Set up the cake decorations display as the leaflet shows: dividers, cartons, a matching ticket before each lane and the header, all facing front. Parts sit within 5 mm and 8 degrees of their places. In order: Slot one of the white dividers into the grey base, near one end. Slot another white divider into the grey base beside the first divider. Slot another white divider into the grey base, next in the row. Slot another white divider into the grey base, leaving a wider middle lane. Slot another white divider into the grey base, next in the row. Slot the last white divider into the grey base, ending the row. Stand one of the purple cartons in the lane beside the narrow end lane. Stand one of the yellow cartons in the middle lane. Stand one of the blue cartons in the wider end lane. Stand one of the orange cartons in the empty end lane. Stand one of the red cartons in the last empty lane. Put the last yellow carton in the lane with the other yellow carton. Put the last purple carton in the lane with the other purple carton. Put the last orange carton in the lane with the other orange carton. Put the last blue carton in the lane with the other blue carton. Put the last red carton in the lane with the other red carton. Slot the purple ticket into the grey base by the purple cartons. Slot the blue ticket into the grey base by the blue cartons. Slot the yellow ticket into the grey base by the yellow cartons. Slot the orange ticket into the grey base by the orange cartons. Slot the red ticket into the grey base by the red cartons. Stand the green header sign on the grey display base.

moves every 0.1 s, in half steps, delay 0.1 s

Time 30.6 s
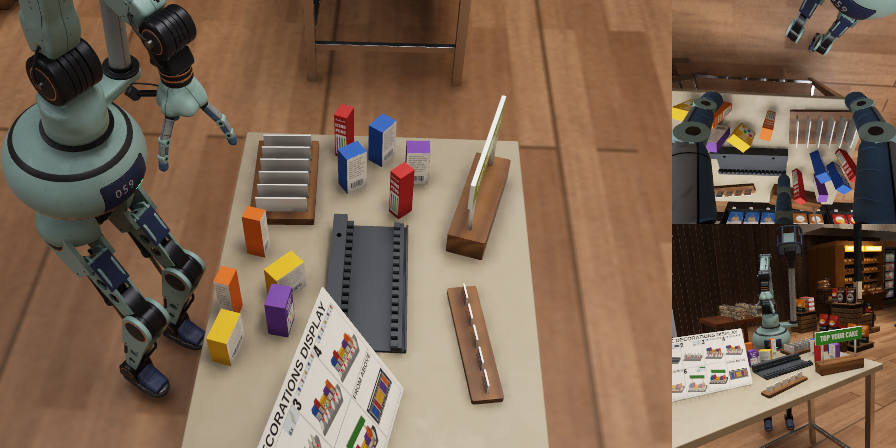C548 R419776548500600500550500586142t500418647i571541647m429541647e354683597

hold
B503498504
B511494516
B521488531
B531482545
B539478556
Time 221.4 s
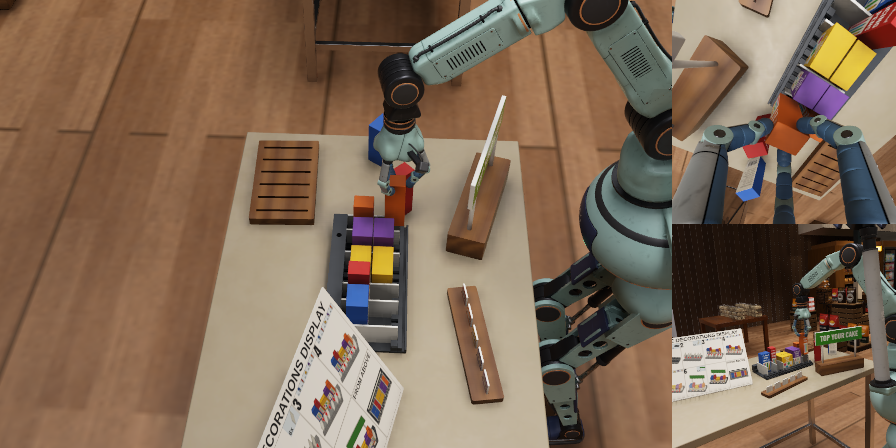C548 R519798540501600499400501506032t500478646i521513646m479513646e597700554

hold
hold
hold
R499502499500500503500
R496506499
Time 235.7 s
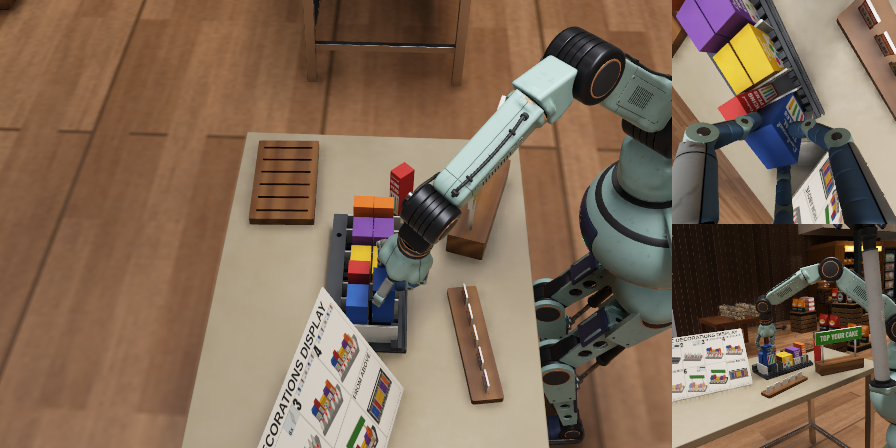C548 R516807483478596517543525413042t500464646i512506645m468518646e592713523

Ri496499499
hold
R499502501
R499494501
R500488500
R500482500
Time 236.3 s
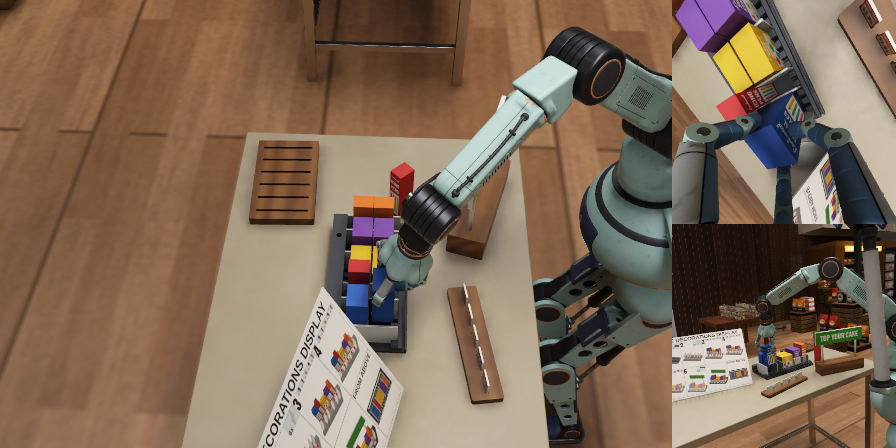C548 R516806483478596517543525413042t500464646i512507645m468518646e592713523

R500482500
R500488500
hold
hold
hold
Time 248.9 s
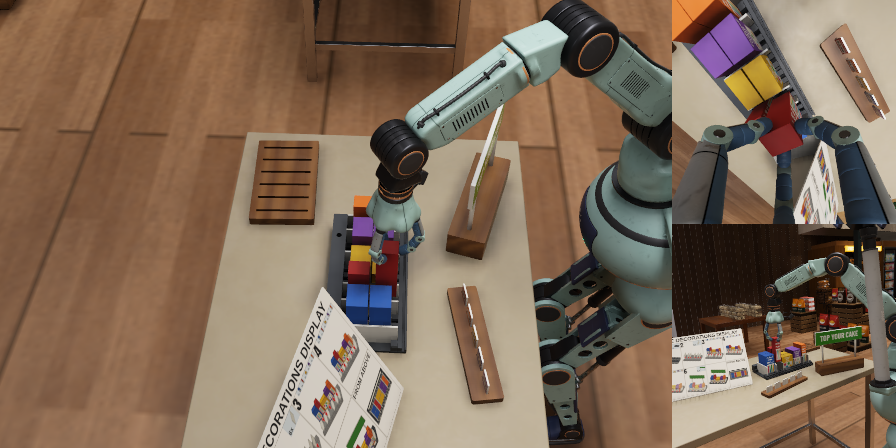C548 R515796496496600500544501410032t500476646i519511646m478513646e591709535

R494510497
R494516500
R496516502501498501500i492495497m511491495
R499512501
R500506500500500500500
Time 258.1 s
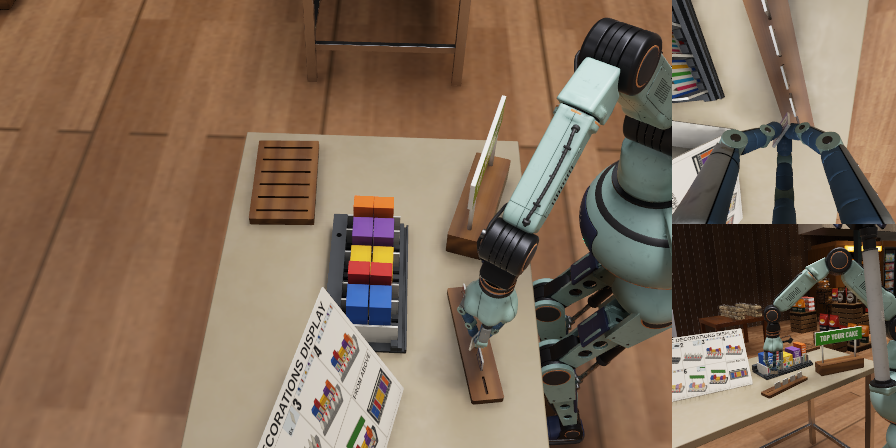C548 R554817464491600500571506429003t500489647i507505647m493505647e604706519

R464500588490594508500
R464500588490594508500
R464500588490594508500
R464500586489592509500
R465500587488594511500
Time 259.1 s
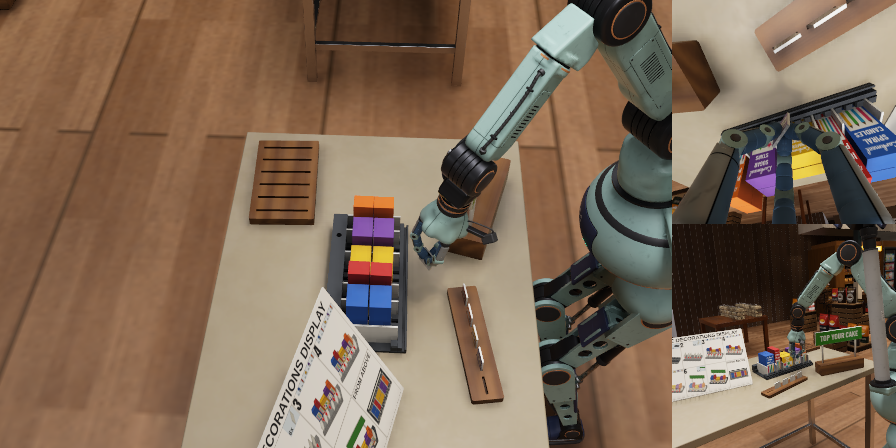C548 R533821515476597502413480454003t500489647i506505647m493505646e602698543

R473534569481582510500
R480526552485560508500
R486518533490538505500
R494508516495520503500
hold
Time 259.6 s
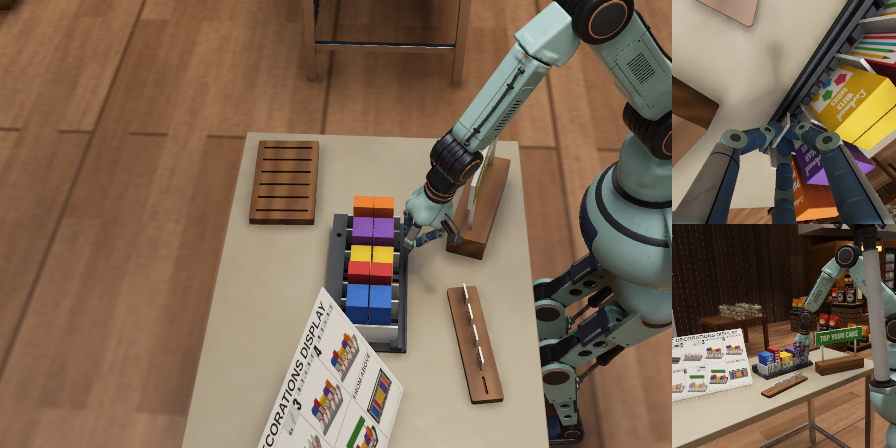C548 R528827527473596503404473503003t500489647i506505647m493505646e598700546

R500498500501500501500
hold
hold
R499506501
R499510501497500500500
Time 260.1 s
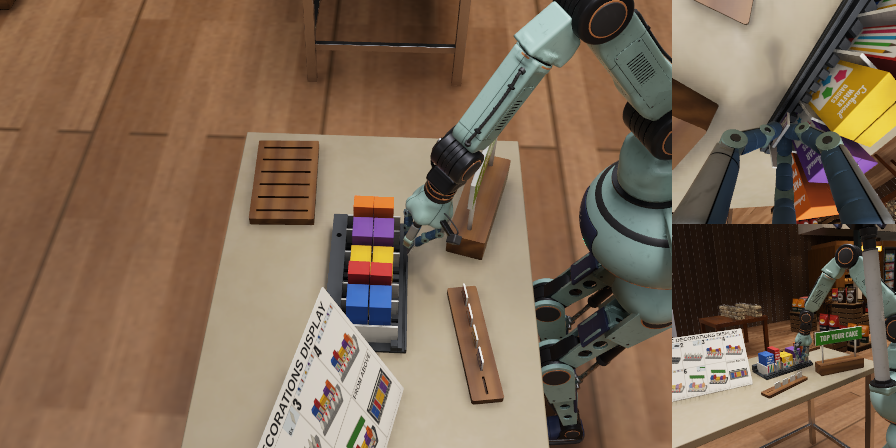C548 R528827527472596503404472504003t500489647i506505647m493505646e597700546

R497514500
R497516500497500500500
R497518500
R497516500
R497510500
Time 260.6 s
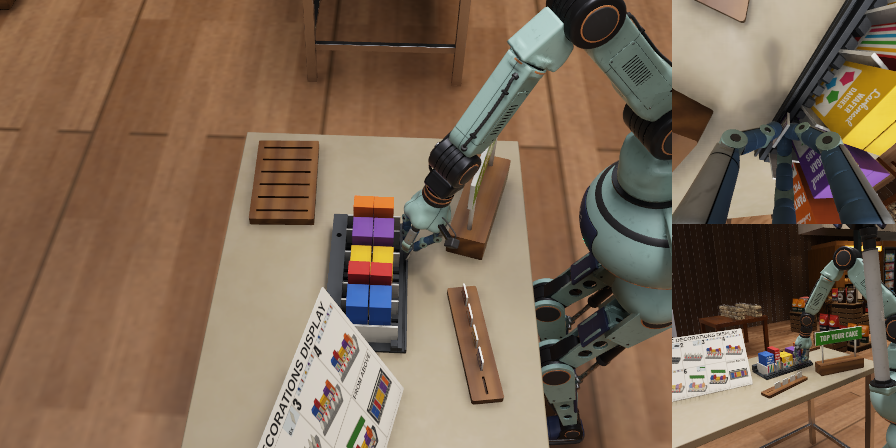C548 R527832527472596501404472505003t500489647i506505647m493505646e595703546

R496506502
R494502500
R493502499
R493504499
R496506502i496497498m504497498
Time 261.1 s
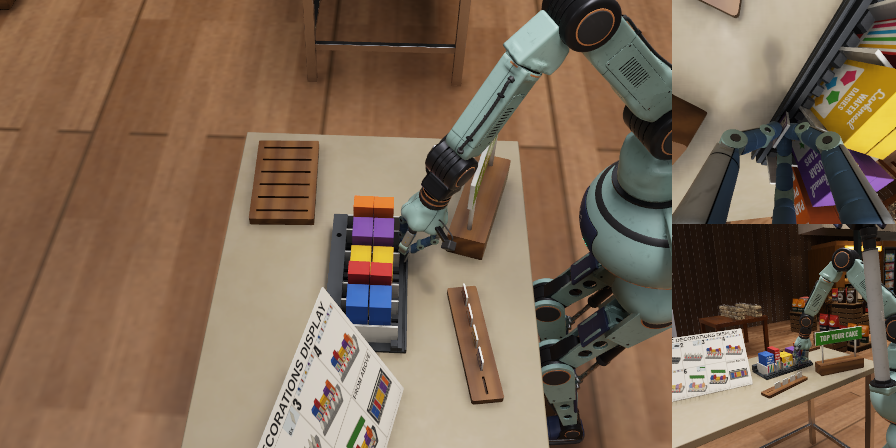C548 R526833527472596501404472505003t500489647i507504647m493505646e593704546

R499506501
R500506500
hold
hold
hold
R501500499t500504498i497497498m503497498
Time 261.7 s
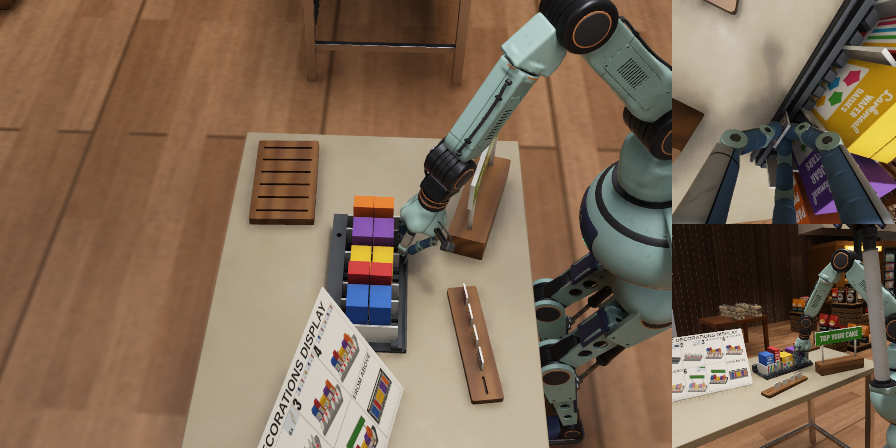C548 R526834527472596501404472504003t500489647i506505647m493505647e592704545

R504500498t500501499i501499499m500499499
Rt500498500i504501500m496501500
R500498500t500497500i505502500m495502500
R500490500499500501500i506502500m494502500
R503482500i505502500
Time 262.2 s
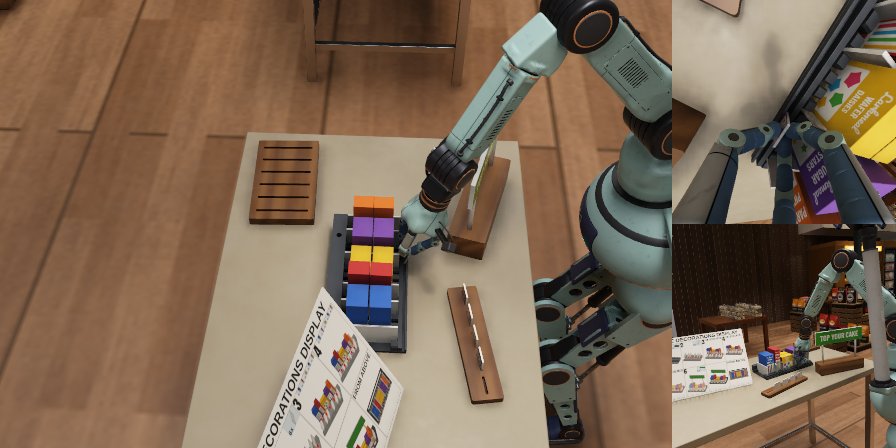C548 R526834527472596501404472504007t500487647i509506647m491506646e593704545

R511480499498500493500i504502500m498501500
R521484500498498482500i501501500
R527496500499498475500
R530508497499500475500i499500500
R518522498499500483500
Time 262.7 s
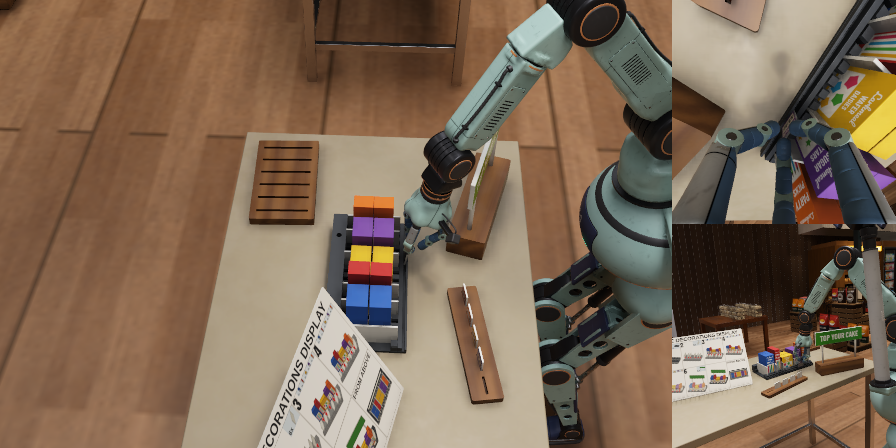C548 R532831527485599499401485504014t500486647i513508646m487507646e594703547

R506530500
R492522500
R480508501
R480502501
R483500501
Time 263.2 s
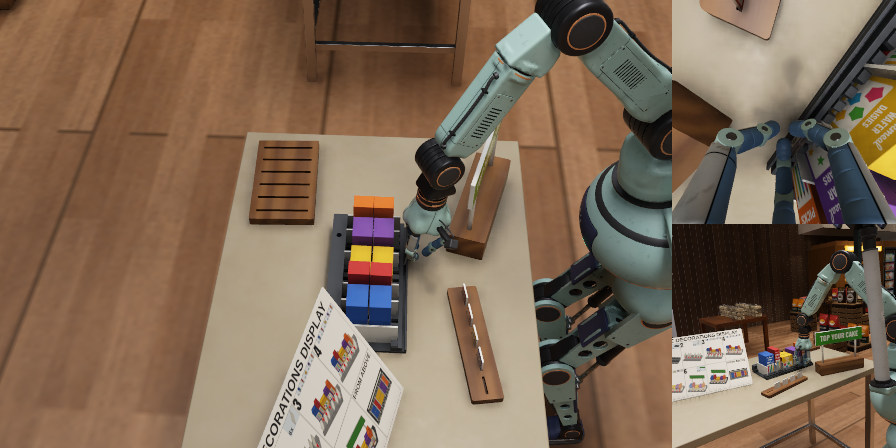C548 R531835527490599499401490504013t500486647i513508646m487507646e590706546

R489500501
R494500500
hold
R500498500m501502501
R508486500
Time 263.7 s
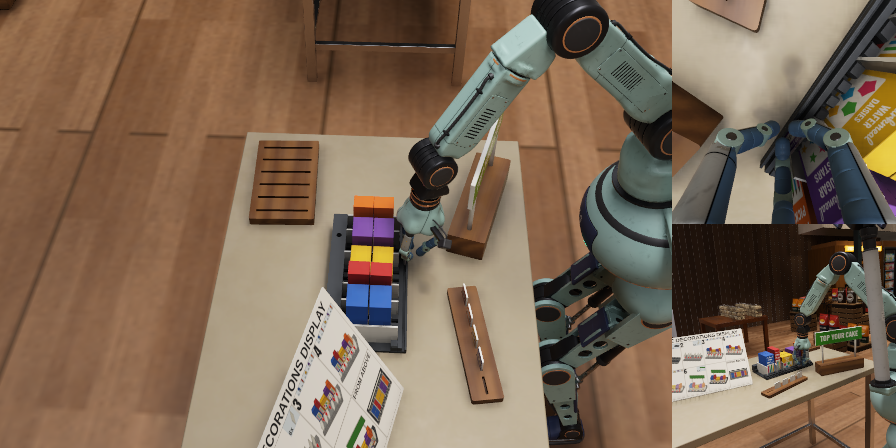C548 R529835527489599499401490504013t500486647i513507646m487506646e589707546

R517470502m501503501
R518446522m500501500
R512430538
R507452528m500499499
R502486510m500499500
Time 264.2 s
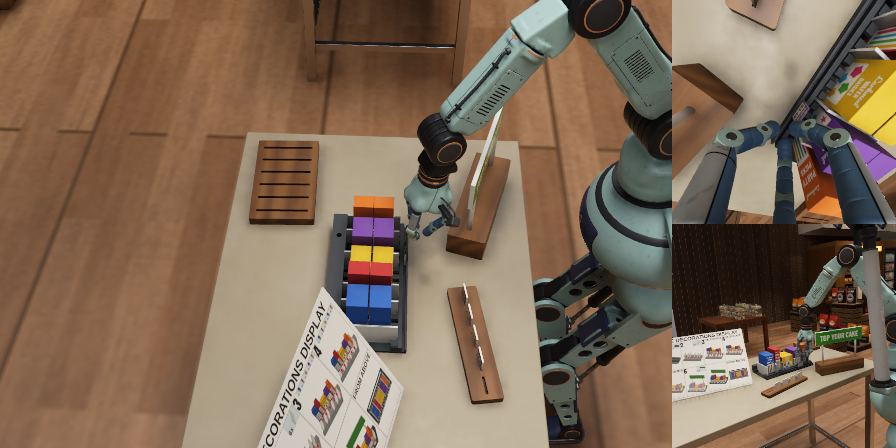C548 R533822533489599499401489504013t500486647i513507646m488508647e599699550

hold
R499500499
R500500497t500494500i505503500m495503500
R506500484500506500500t500492500i507504500m493504500
R514502464499514499500
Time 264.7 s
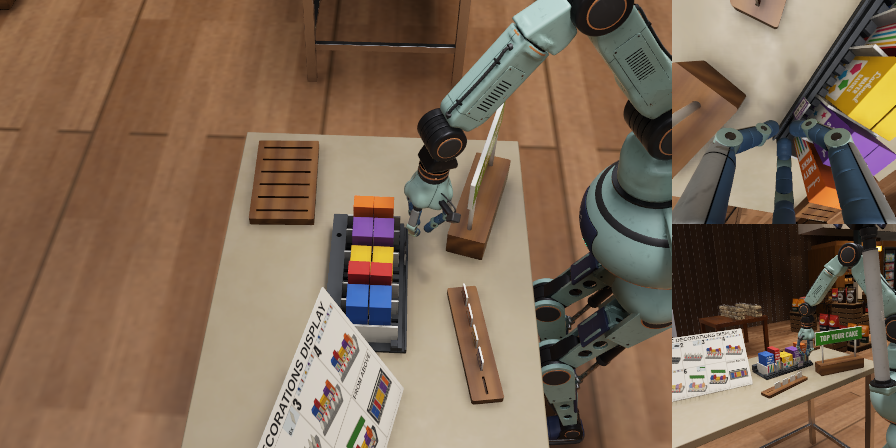C548 R533822532489599499401489505017t500483647i514508646m486508647e599699550

R525504434497524497500
R536508406498534496500
R541508392497540495500
R541508389497542495500
R543508386497544495500
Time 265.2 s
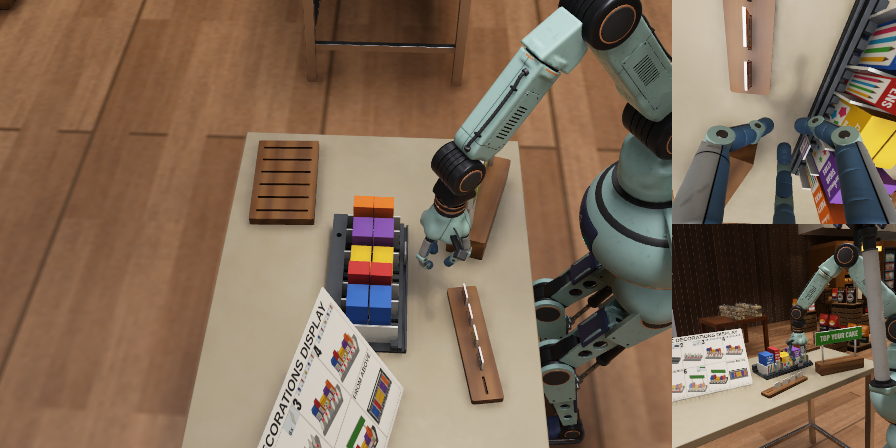C548 R541824509492600500406493533029t500478647i519511646m481511647e600700542

R542508387497542495500
R543510386497542495500
R543510386497542495500
R541508392497542495500
R539506400498538496500
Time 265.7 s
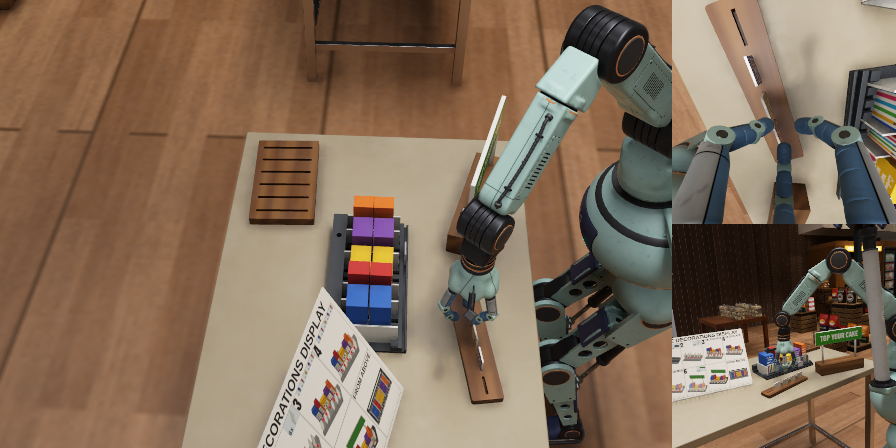C548 R553826478497600500426498568029t500478647i519511646m481511647e600705526

R528506423498528496500
R519504449497518497500
R509502478499510499500
hold
hold
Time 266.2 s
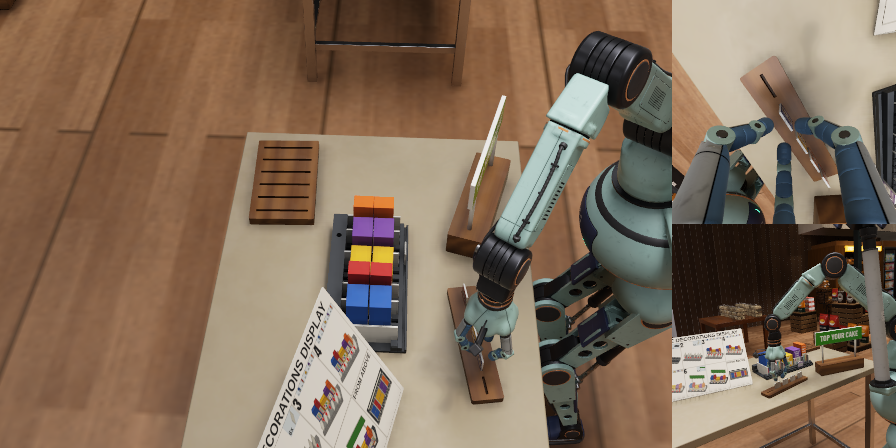C548 R559827463500600500441500581029t500478647i519511646m481511647e601710516

hold
hold
R500508500
R500520500499498501500
R500530500
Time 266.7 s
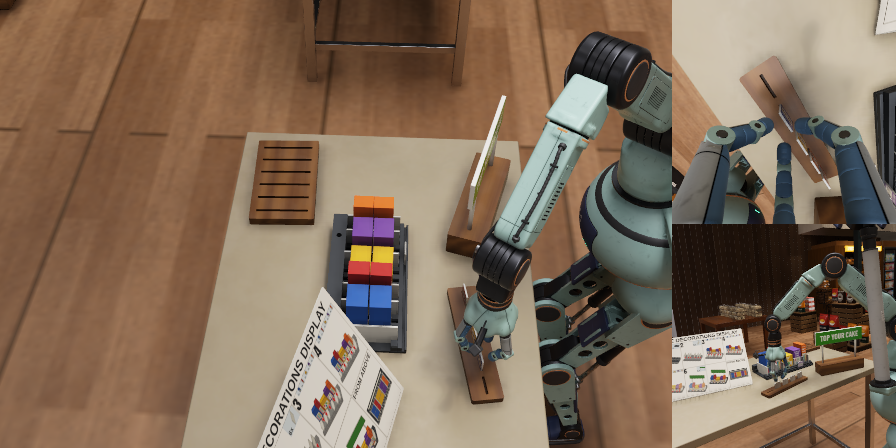C548 R559829463500600500441500581029t500478647i519511646m481511647e601710516

R500534500
R500528500
R500516500499500501500
R500508500
hold
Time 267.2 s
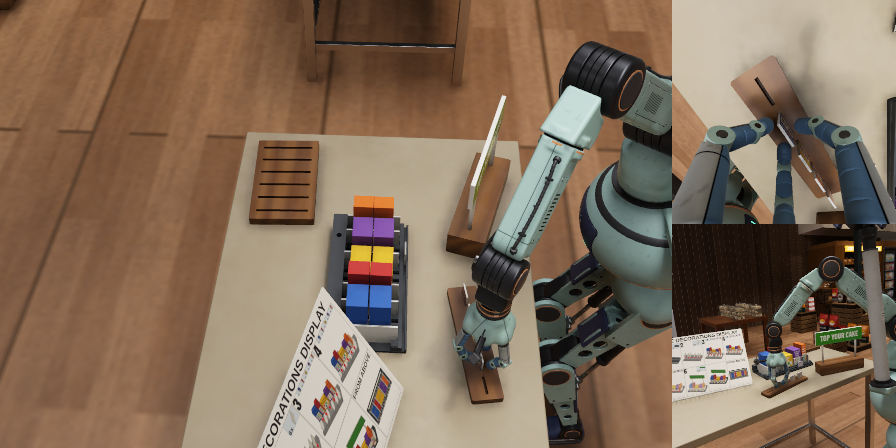C548 R559835463499600499441500580029t500478647i519511646m481511647e599713514

hold
Rt500506500i496498500m505497500
hold
Rt500506500i496498500
Rt500506500i496497500m505497500
Rt500506500i496497500m505497500
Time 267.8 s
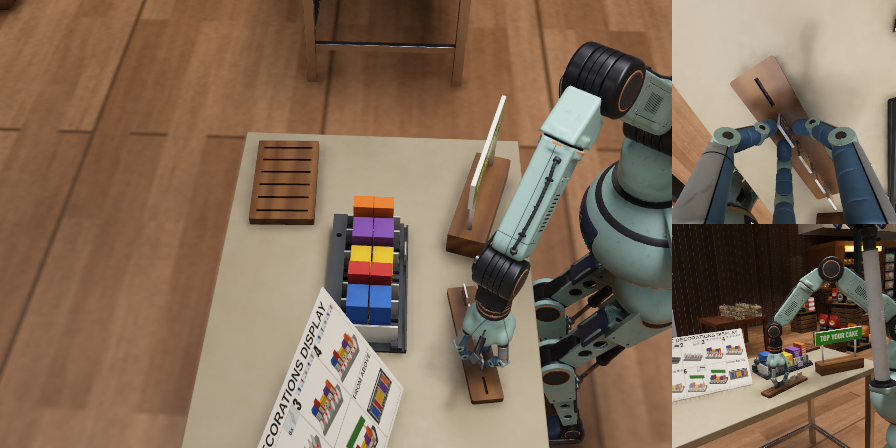C548 R559835463499600499441500580018t500484647i516510646m486509647e599714514

Rt500506500i496497500m505497500
Rt500506499i496497500m505497499
Rt500506500i496498500m505497500
Rt500506500i495498500m505497500
Rt500500499i499500500m505497500
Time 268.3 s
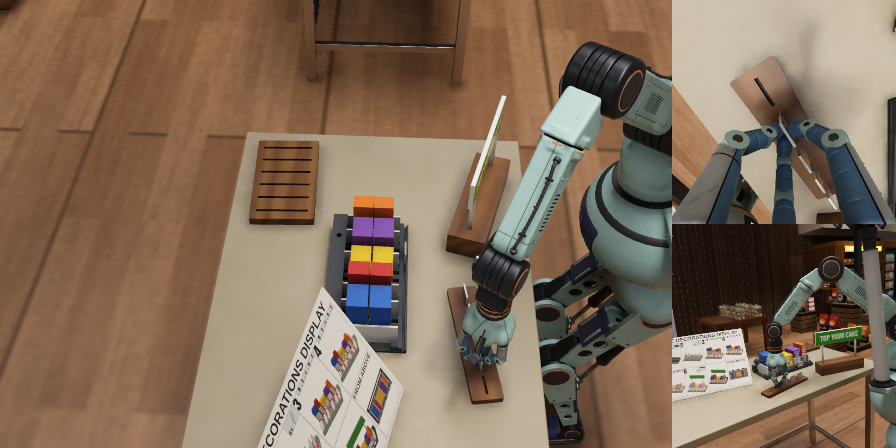C548 R559835463499600499441500580004t500492647i512507647m492505647e599713514

Rt500503498i496497498m504498498
Rt500504497i494496496m505497496
Rt500506498
Ri494497497
hold
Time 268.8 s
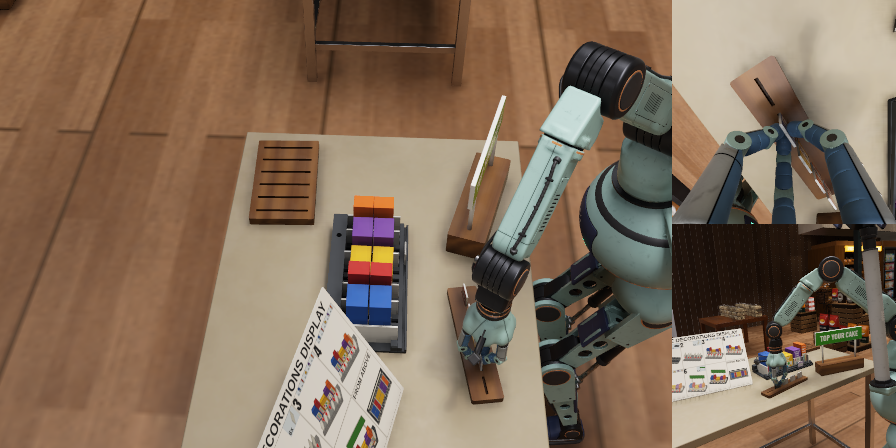C548 R559835463499600499441500580002t500493647i511506647m493504647e599714514

hold
R500496500t500504498
R500492500
R500486500
R500478500500498500500
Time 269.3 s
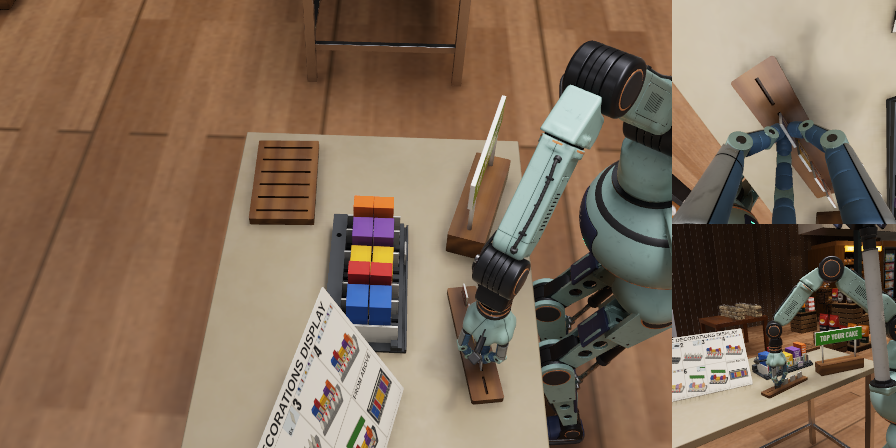C548 R559834463499600499441500580002t500493647i511507647m493504647e599713514

R499472501501492501500
R497472503501484501500
R492478506501460501500
R482482511502436504500
R470490516505420507500
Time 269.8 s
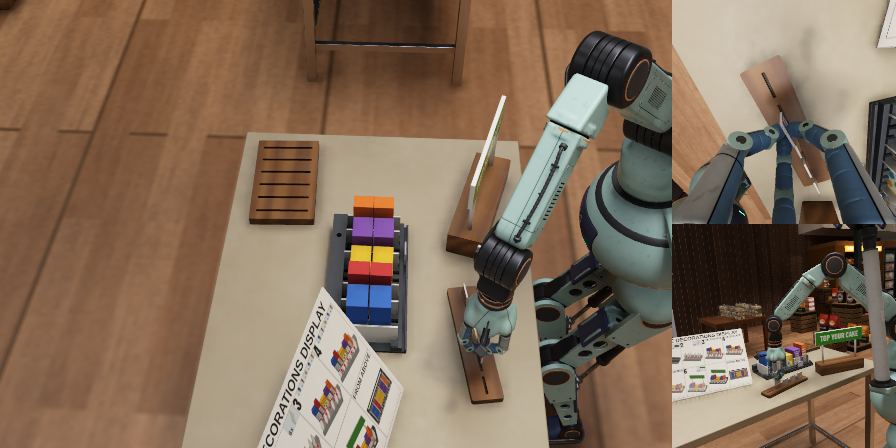C548 R557827464497600499424498564002t500493647i511507647m493504647e601709517

R464498522507410507500
R462502522507404507500
R462500522507404507500
R462500522509404505500
R462500522510404507500
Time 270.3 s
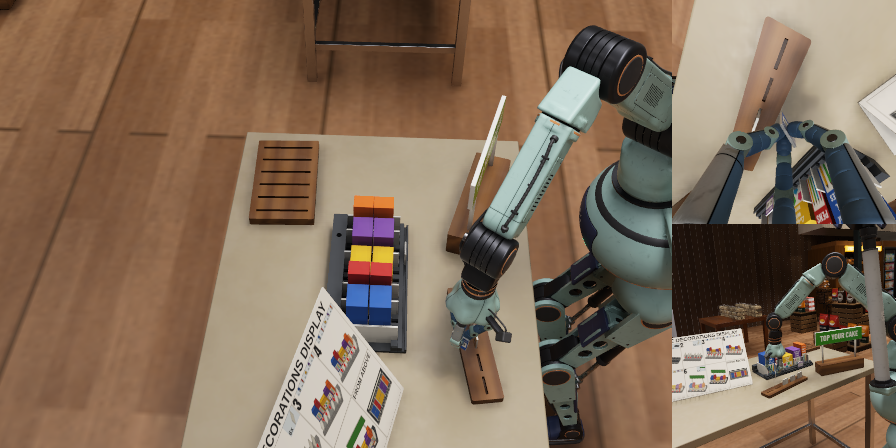C548 R548827469491600500401491492002t500493647i511507647m493504647e599710519

R462500522512404508500
R463500520513406506500
R462500522516404506500
R460500523516402506500
R462500522517406505500
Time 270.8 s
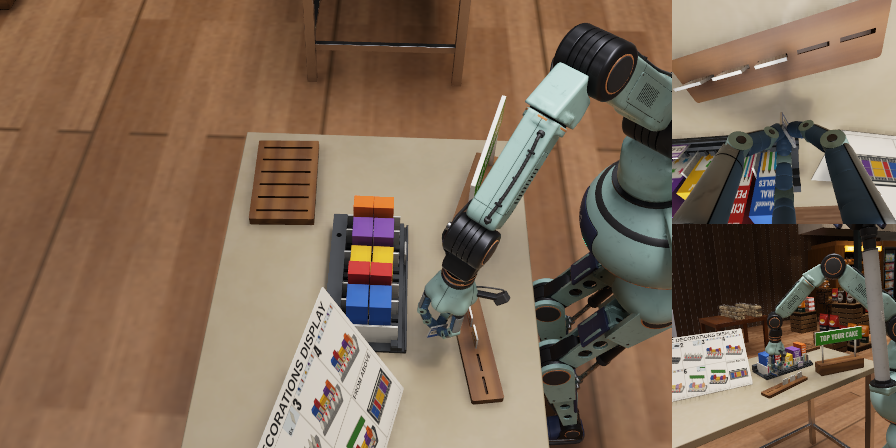C548 R537827475485599501447493416002t500493647i511507647m493504647e596711522

R462500522519406506500
R463500520519410506500
R467500519517420505500
R475500513514440505500
R486500509509464502500
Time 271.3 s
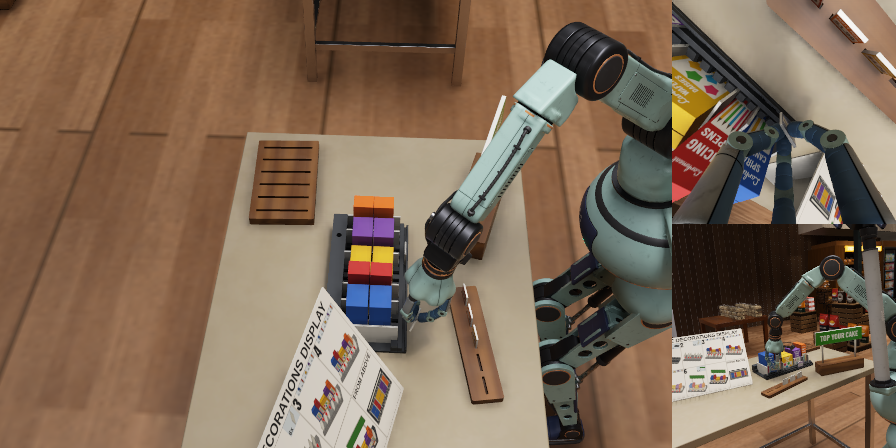C548 R526827481478598502534510406002t500493647i511507647m493504647e593712524

R493500505504482501500
R499500501
hold
hold
R503506500502500504500
